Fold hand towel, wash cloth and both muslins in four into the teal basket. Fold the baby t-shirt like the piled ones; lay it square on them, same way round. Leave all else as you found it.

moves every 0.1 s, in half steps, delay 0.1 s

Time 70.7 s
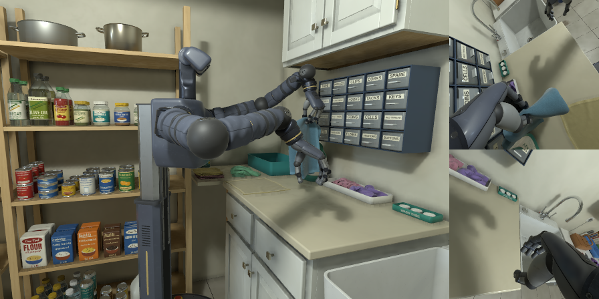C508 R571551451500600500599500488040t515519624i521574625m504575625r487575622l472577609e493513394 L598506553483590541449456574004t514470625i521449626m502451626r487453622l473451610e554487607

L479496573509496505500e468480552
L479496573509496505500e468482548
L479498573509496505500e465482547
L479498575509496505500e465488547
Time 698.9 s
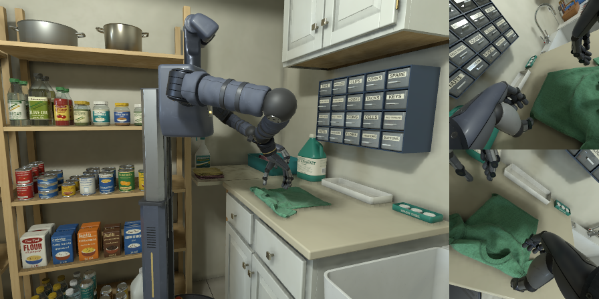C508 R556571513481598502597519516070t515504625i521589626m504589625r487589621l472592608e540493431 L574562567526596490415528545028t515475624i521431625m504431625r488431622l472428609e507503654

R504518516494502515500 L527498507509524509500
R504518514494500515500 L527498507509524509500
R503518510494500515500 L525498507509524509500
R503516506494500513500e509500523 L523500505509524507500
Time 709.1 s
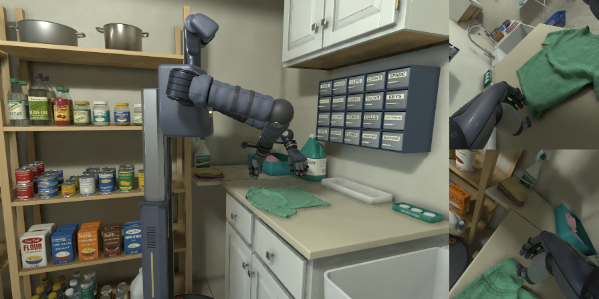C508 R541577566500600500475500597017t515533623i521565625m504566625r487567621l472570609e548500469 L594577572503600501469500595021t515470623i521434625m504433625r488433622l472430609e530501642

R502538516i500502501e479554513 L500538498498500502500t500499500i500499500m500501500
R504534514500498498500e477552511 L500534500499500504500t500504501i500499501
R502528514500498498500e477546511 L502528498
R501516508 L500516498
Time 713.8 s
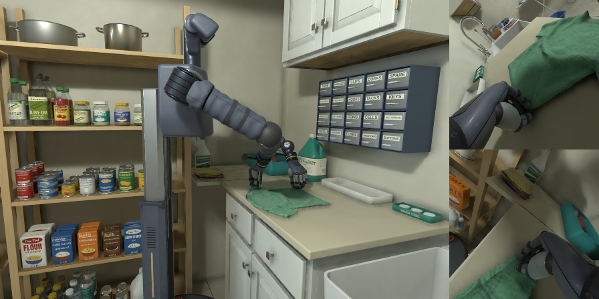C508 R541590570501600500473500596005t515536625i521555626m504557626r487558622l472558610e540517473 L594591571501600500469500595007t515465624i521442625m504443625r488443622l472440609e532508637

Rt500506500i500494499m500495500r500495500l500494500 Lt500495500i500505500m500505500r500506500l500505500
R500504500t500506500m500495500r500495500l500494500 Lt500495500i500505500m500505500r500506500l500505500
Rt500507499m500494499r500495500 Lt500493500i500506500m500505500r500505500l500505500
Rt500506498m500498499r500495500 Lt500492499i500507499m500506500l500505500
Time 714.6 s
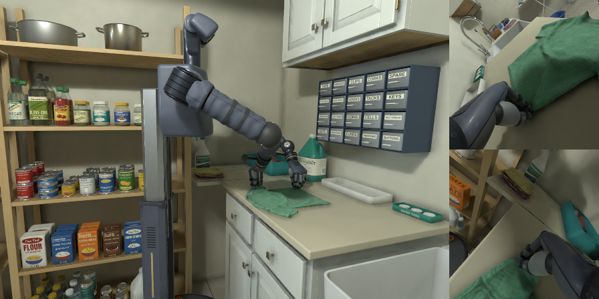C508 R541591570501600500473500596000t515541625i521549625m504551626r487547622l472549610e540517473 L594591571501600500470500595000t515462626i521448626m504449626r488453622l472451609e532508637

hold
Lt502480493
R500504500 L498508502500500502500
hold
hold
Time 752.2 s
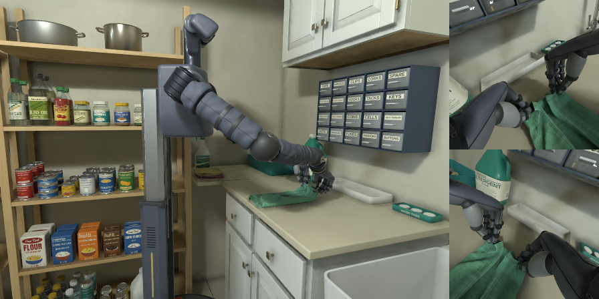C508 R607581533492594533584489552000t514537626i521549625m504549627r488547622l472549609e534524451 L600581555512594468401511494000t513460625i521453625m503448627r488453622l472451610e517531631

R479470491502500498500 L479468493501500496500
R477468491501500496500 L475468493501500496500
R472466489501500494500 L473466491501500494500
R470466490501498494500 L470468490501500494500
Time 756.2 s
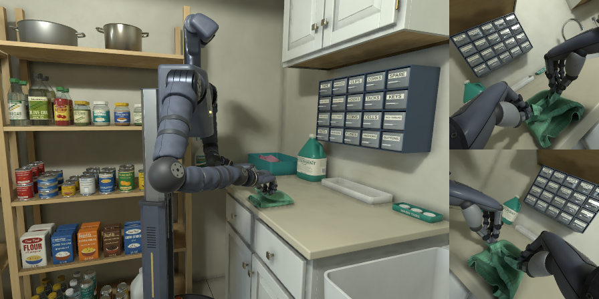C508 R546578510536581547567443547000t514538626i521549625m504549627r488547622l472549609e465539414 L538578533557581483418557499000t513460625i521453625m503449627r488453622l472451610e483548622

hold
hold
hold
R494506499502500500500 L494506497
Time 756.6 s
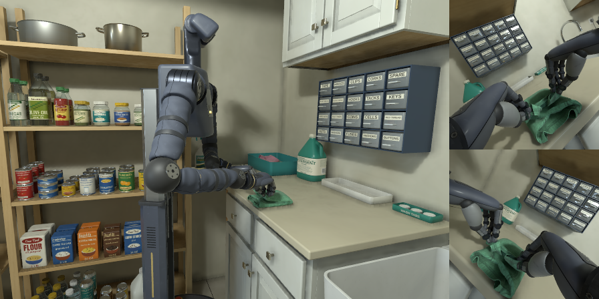C508 R545579510536581547567442547000t514538626i521549625m504549627r488547622l472549609e462540415 L538580533557580482419558499000t513460625i521453625m503449627r488453622l472451610e482549622

R487512496504500498500 L487512496502498498500
R483514494501500496500 L483514494501498496500
R483514494501500496500 L485512494501500496500
R490510497 L492508497
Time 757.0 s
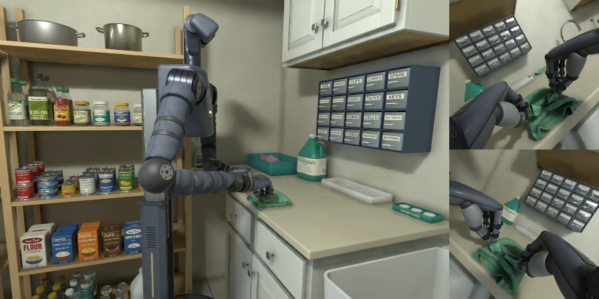C508 R543582509538579548565440546000t514538626i521549625m504549627r488547622l472549609e458540416 L535582532559579483420560499000t513460625i521453625m503449627r488453622l472451610e481549621

hold
L500500500
hold
hold
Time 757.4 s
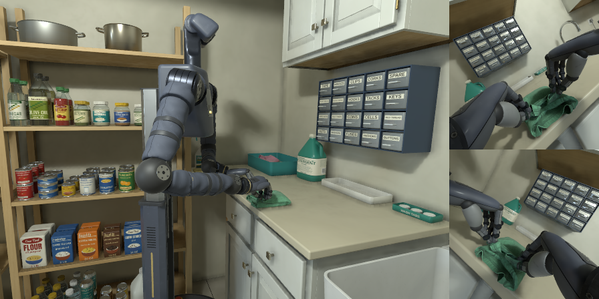C508 R542582509538579549565440546000t514538626i521549625m504549627r488547622l472549609e456540417 L534583532559579483420560500000t513460625i521453625m503449627r488453622l472451610e480550620

Rt501507497i500498499m500500498r500504500l499504500 Lt502497498i500499500m501500498r499496500l499496500
Rt501497499i501511502m500509499r499513501l499510501 Lt502506499i500490501m500491499r499491500l499489501
Rt501491499i500515500m500515499r500516500l500515500 Lt502513500i500484501m501491498r499479502l500484500
Rt500488499i500515500l501516500 Lt501513500i500484501m500488499r500485500l501484500
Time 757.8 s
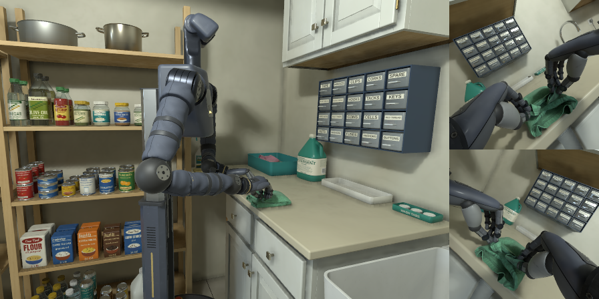C508 R542582509538579549565440546002t515537625i521555626m504554626r487555622l471556610e456540417 L534582532559579483420560500001t514462624i521447625m504444626r487447622l471444610e480550620

Rt500491500i500510500m500510500r501508499l501510499 Li500489500m500491500r501490499l501490499
Rt500496500i500504500r500505500l501505500 Lt500503500
Rl500502500 Lm500498500
Ll500499500
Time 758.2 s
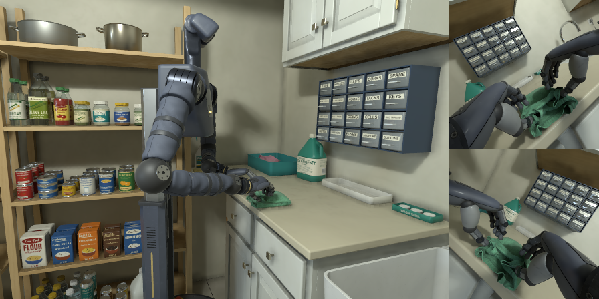C508 R542582509538579549565440546025t515527624i521566626m504567626r488566622l473569609e456540417 L534582532559579483420560500024t515473624i521433625m504433625r488433622l472432609e480550620

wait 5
R489492495 L490492499498502502500
R479484491 L479484497499506506500
R472480489 L473480495499508510500
R473480491 L471482496497510510500
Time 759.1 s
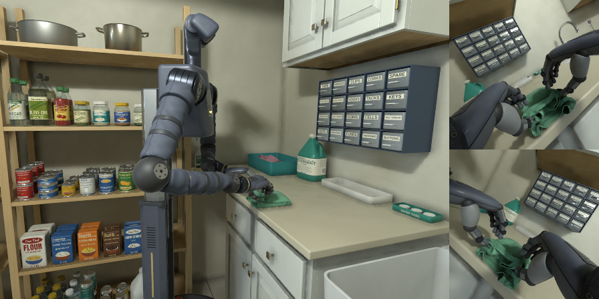C508 R540581508538579549565440546025t515527624i521566626m504567626r487567622l472569609e453539416 L532581531557580482419558501024t515473624i521433625m504433625r488433622l472431609e479549621

R475484493 L473484497497512510500e504488520
R479484495 L476488499498512512500e509486521
R481486494 L480490499498512514500
R483490494 L482492498498512512500
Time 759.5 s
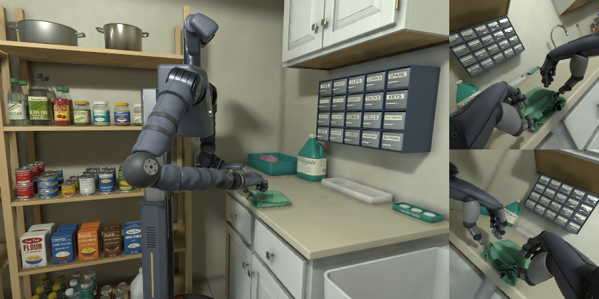C508 R534577506538579549565440546025t515527624i521566626m504567626r487567622l472569609e448536414 L526578530548584476414551507024t515473624i521433625m504433625r488433622l472431609e480547625

R487492496 L484494498497512510500
R492494497 L488496499497510510500
L494496501
hold
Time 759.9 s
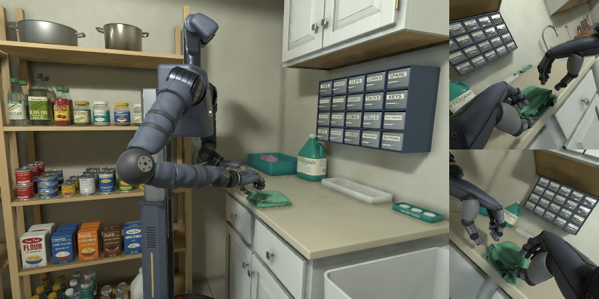C508 R531575505538579549565440546025t515527624i521566626m504567626r487567622l472569609e445533413 L522576530538588471411544513024t515473624i521433625m504433625r488433622l472431609e481544629

L500500500
hold
hold
hold
R498500500t500493500i500508500m500507500r500508500l500508500 L483510494499506508500
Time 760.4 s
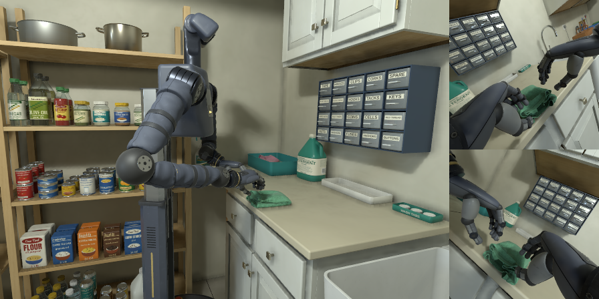C508 R531575505538579549565440546025t515527624i521566626m504567626r487567622l472569609e445533413 L522576530538588470411543514024t515473624i521433625m504433625r488433622l472431609e481544629

R496500500t500484500i500516500m501514500r500514500l500516500 L466520488500512516500
R494502501t500477500i500523500m501520500r500521500l500519499 L458526485500514518500
R494502503t500476500i500523500m500523500r500517501l501518497 L458530483499516520500
R494504503i500515499m500517499r500517500 L460536483499518522500
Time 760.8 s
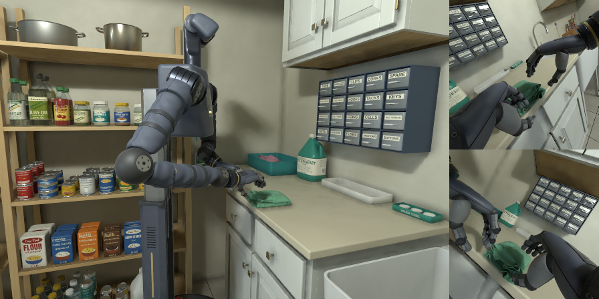C508 R531575505538579549565440546062t515508625i521586626m504584626r487584622l472588609e445533413 L514581527525591467408533521024t515473624i521433625m504433625r488433622l472431609e480544630

R494504503l500506498 L466540484501516522500e518500502
R497504504500504498500r500506499l499503498 L472548485500512520500
R497504504498508496500 L476554483500508516500
R493504507498510496500l500502499 L477562481502506514500
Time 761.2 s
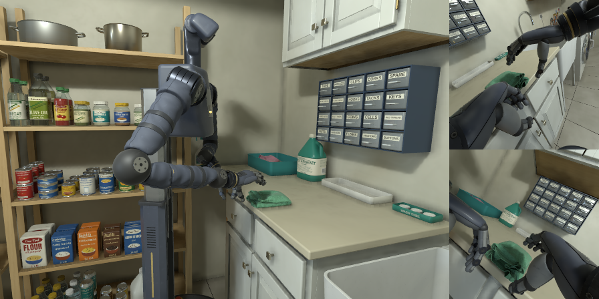C508 R530576506540578548566439545086t515496624i521597625m504597625r487597622l472596607e442534415 L507591524507594466407519531024t515473624i521433625m504433625r488433622l472431609e483544629

R493504507498512498500 L479570480502506514500
R493508509498512498500 L483574480500506514500e509516475
R495508511498512496500 L488578481502504514500e513516472
R496510513497512494500 L486578482501504512500e506518469
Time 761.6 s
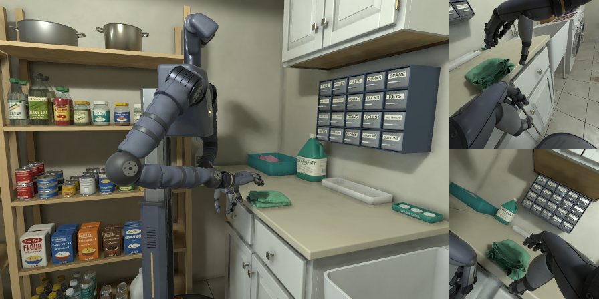C508 R528578507545578543568439540086t515496624i521597625m504597625r487598622l473596606e434537424 L502606519496594466407509535024t515473624i521433625m504433625r488433622l472431609e483547625

R496512513497514494500 L484576482501502510500
R496514515497516494500 L484574482501502508500
R496516519498516496500 L484574482501500506500
R500518520498516496500 L486576482501500506500e491520459
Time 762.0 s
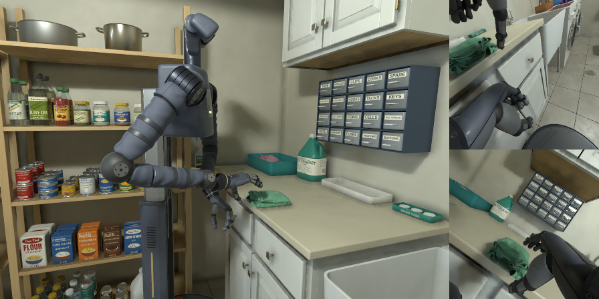C508 R528580510553577536569437534086t515496624i521597625m504597625r487598622l473596606e423539438 L499623515489594467407502536024t515473624i521433625m504433625r488433622l472431609e483551618

R502520520495518495500 L484576482e495518456
R504520520495518495500 L486572484500500504500
R502518520497516494500 L486572486501500506500
R504516518498514496500 L486570486500498504500
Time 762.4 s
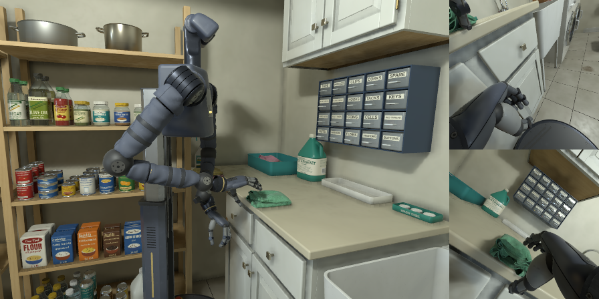C508 R529584514559576527571435527086t515496624i521597625m504597625r487598622l473596606e415540460 L495639511486593467407498536024t515473624i521433625m504433625r488433622l472431609e481555608

R508514515498512498500 L486568486500496504500
R510512513498508498500 L486566488500494504500e487514447
R512512513500506498500 L488562487500494504500e491512443
R514510512500504498500 L487558490500494504500e489508441
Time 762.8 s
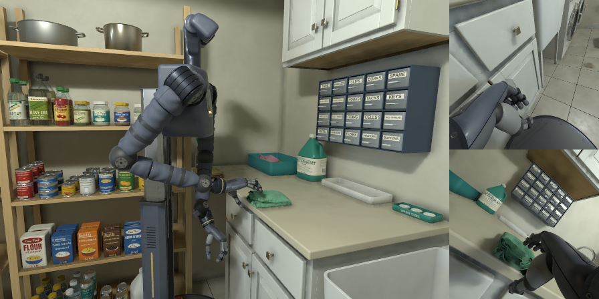C508 R530587517563575521572434522086t515496625i521597625m504597625r487598622l473596606e413538476 L492654509484593467406495533024t515473624i521433625m504433625r488433622l472431609e478558597

R516510512498504498500 L487556492500492504500e490506437
R513508510498504498500 L489554491502494502500e496506434
R513508508500504498500 L491546491502494502500
R509504505500504500500 L495528495
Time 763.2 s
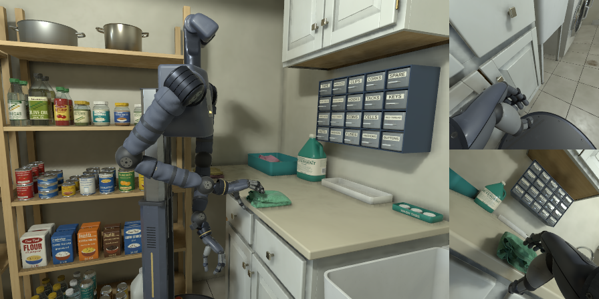C508 R533589519564574518571433521086t515496625i521597625m504597625r487598622l473596606e415539484 L490666506483593467405493529024t515473624i521433625m504433625r488433622l472431609e476560583

Re502502500
R500500500500500500500 L502500502500500500500
hold
hold
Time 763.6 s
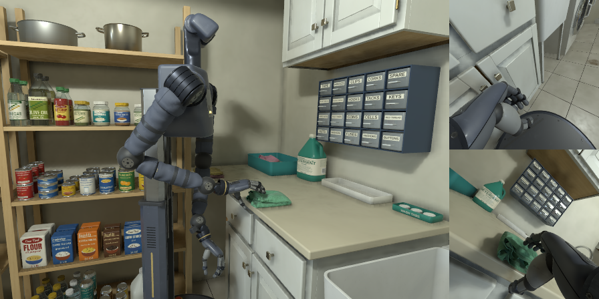C508 R534590520565574517572433520086t515496625i521597625m504597625r487598622l473596606e416540485 L489668506483593467404492528024t515473624i521433625m504433625r488433622l472431609e476560578

hold
R500504500
R500510500
R502512500
R502510500
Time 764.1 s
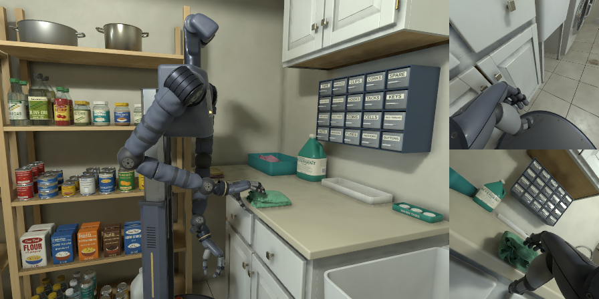C508 R534591520565574518572433520086t515496625i521597625m504597625r487598622l473596606e417540485 L489668506483593467404492528024t515473624i521433625m504433625r488433622l472431609e476560579

R500510502
R500512502
R502512500
R502510500
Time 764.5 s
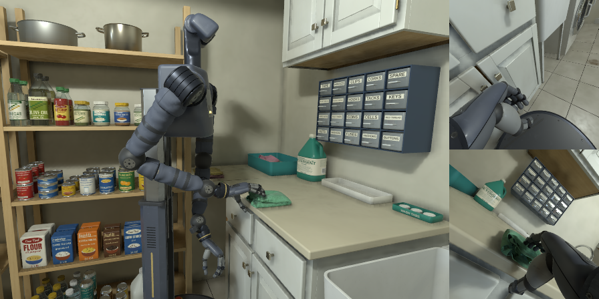C508 R535593520565574518572433520086t515496625i521597625m504597625r487598622l473596606e418540486 L489668506483593467404492528024t515473624i521433625m504433625r488433622l472431609e476560579

R500510500e505504493
R500510500
R500512500
R500510500
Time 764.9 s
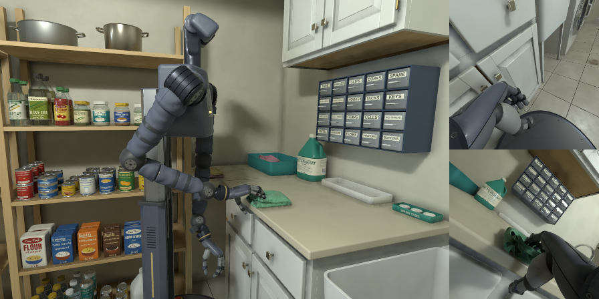C508 R535596520565574518572433520086t515496625i521597625m504597625r487598622l473596606e419541485 L489668506483593467404492528024t515473624i521433625m504433625r488433622l472431609e476560578

R500508500e503506494
R500506500e503506492
R500506500e503504494
R500506500e503502496
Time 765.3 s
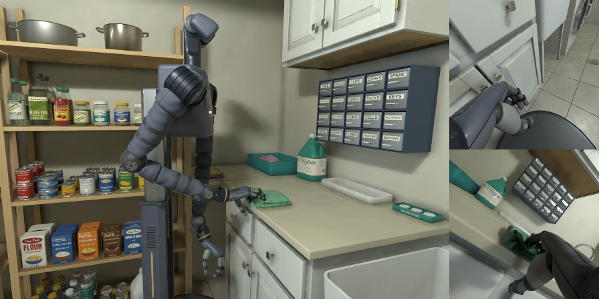C508 R535597520565574517572433520086t515496625i521597625m504598625r487598622l473596606e420542484 L489668506483593467404493528024t515473624i521433625m504433625r488433622l472431609e476560579

hold
Rm500499501
hold
Rm500498501
Ri499500501
hold
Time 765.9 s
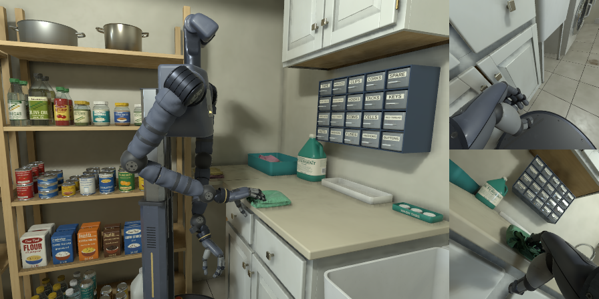C508 R535598520565574518571433520087t515496625i521598625m504598626r487598622l473596606e420543483 L489668506483593467404493528024t515473624i521433625m504433625r488433622l472431609e476560578

hold
Ri500498500m500498500
hold
R498502500
R496504500m500498499
R492504499
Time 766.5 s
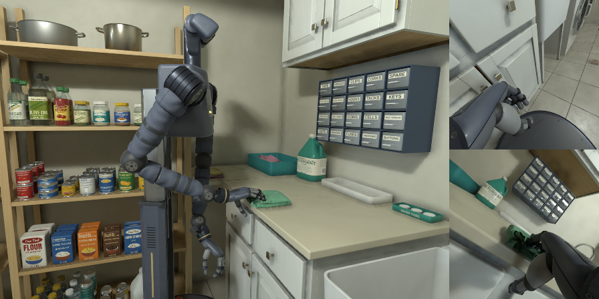C508 R535598520565574518571433520086t515496625i521597625m504597626r487598622l473596606e420542484 L489668506483593467404493528024t515473624i521433625m504433625r488433622l472431609e476560578

R487502496e494498487
R485502494e490498483
R483502494i501498500e488496487
R483502496e489494489
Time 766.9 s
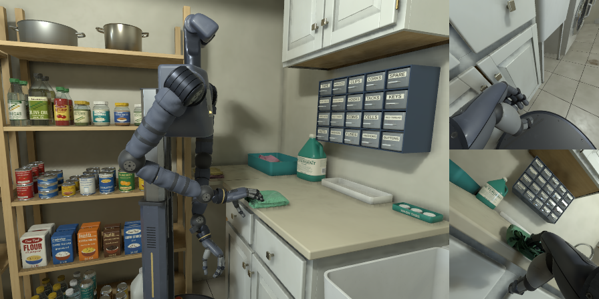C508 R532598519565574518571433520087t515496625i521598625m504597625r487598622l473596606e419542482 L489668506483593467404493528024t515473624i521433625m504433625r488433622l472431609e476560578

R485502496m499498501
R488502498
R492502497
R496502499
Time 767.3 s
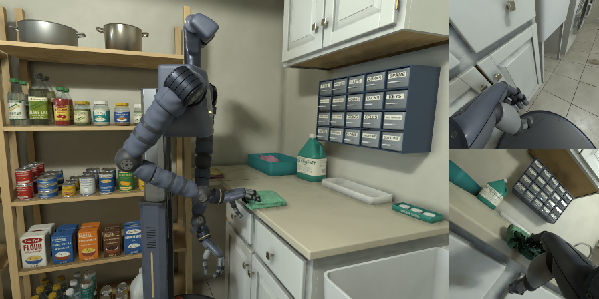C508 R529598518565574518571433520087t515496624i521597625m503598625r487598622l473596606e417541480 L489668506483593467404492528024t515473624i521433625m504433625r488433622l472431609e476560579

Rm500498500
Ri500498501
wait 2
R498500498t500502500i500497500m500496500r500498500l500497501e501500490
R498498498t500510500i500489500m500489500r500489500l500489503e499500488
R498496498t500511500i500489500m500488500r500488500l500488502e497500490
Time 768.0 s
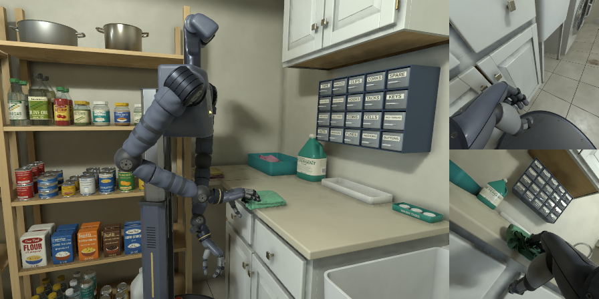C508 R529598518565574518571433520086t515497625i521597626m504597625r487598622l473595607e416540479 L489668506483593467404493528024t515473624i521433625m504433625r488433622l472431609e476560578

R496496500t500511500i500488500m500488500r500488500l499489500e497500494
R496498500t500510500i500488500m500488500r500488500
R496500500t500510500i500488500m500488500r500488500
R496500499t500510500i500488500m500488500r500490500l500496500
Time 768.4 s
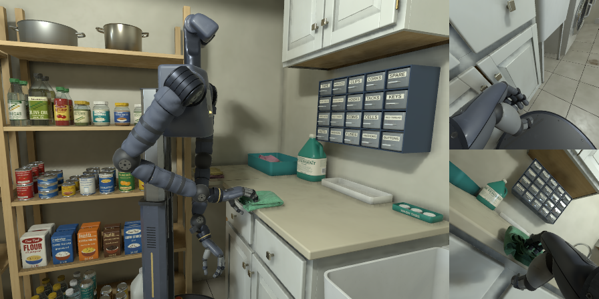C508 R528597518565574518571432520061t515510625i521586625m504586625r487583622l473579609e416540478 L489668506483593467404493528024t515473624i521433625m504433625r488433622l472431609e476560579

R496502499t500499500i500499500m500499500r500498500l500501500
R496504499t500503499i500497499m500497499r500498500l500499500
R498502498t500502500i500496500m500499500r500496500l500498500
R498500498t500504500i500495500m500499500
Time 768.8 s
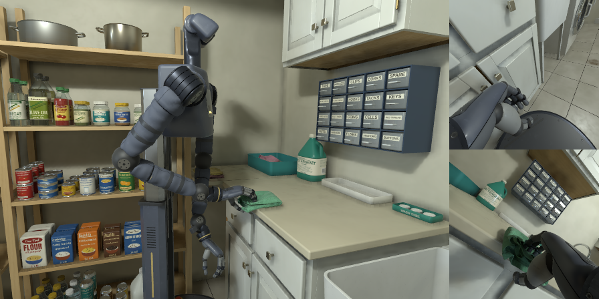C508 R528596518565574518571432520052t515516625i521582625m504582626r487578622l472578609e415540478 L489668506483593467404493528024t515473624i521433625m504433625r488433622l472431609e476560579

R498498498t500503500i500495500
R496498499i500495500
Ri500495500
R498498500i500495500
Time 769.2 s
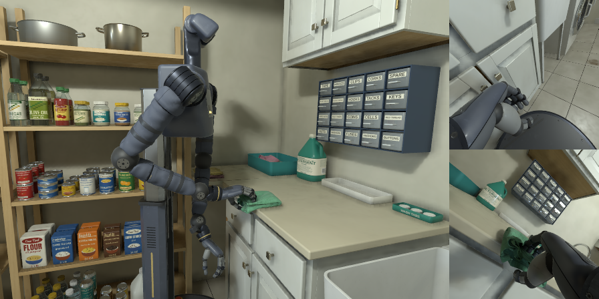C508 R527595518565574518571433520045t515520624i521579626m504581625r487575622l473576609e414539477 L489668506483593467404492528024t515473624i521433625m504433625r488433622l472431609e476560579

R498496500t500502500i500498500m500499500r500499499
R500496500t500508499i500495499m500497499
R504498500t501513497i500493498m500495499
R504498500t501513497i500492498m500495499r500498500l500499500
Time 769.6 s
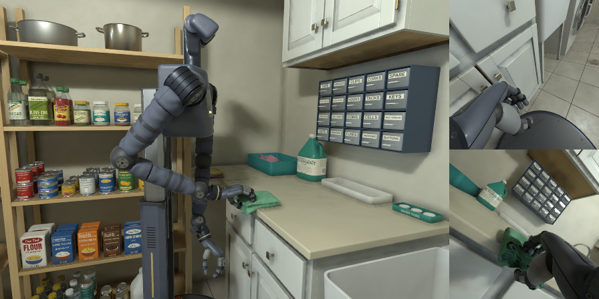C508 R527595518565574517572433520041t515523624i521576626m504580625r487574621l473575609e414539477 L489668506483593467404492528024t515473624i521433625m504433625r488433622l472431609e476560579

Rt501509498i500493499m500496500r500498500l500498500
Rt500504500m500497500r500497500l500497500
Rt499499501i500497500l500497500
Rt499497501i500498500m500498500r500497500l500497500
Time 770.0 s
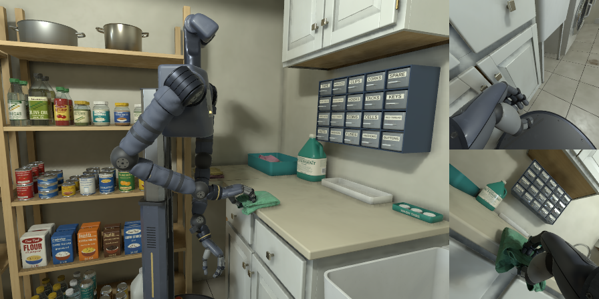C508 R528594518565574518572433520022t516535622i521570624m504575625r487572621l473574609e414539477 L489668506483593467404492528024t515473624i521433625m504433625r488433622l472431609e476560579

Rt499496501r500497500l500497500
Rt499496501i500499500
Rt500496501
Rt500496501i500500501
